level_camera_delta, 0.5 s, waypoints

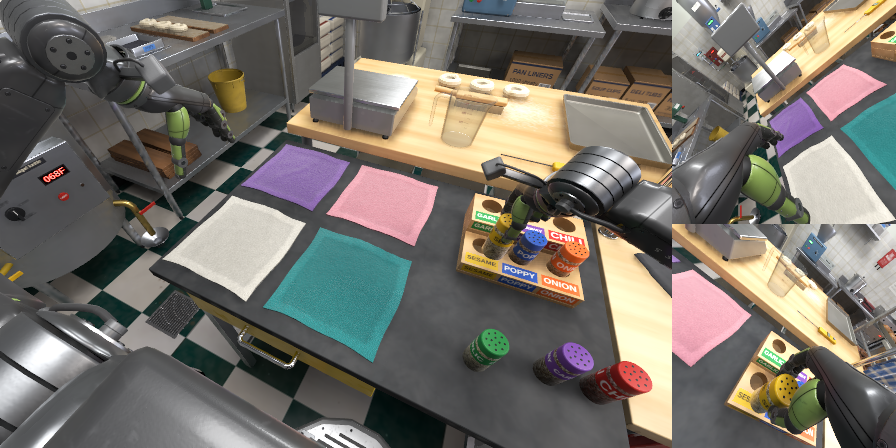R 334 414 362, 0 100 -1, 43 1 90, 37, tips 15 19 124, 24 71 126, 7 71 125, -10 42 56, -22 41 51. L -225 284 420, 0 100 0, -42 0 -91, 96, tips 15 12 123, 21 -106 124, 4 -106 125, -13 -107 122, -28 -104 102. Base. Head 25 48. Camera 1411, 0 74 67, 100 0 0

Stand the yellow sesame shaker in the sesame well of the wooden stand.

R511515544501498500485t501518496i499490498m500491497r501500500l500500500 L500500499500500500500 B500500500
